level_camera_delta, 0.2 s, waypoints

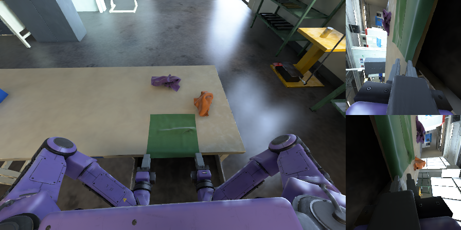R 120 626 200, -2 34 94, -1 -94 34, 20. L -121 626 194, -3 33 94, 1 94 -33, 20. Base. Head -3 54. Camera 1476, 0 81 58, 100 0 0

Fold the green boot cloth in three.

R498505480502500500500 L505505480502500500500 B501500500
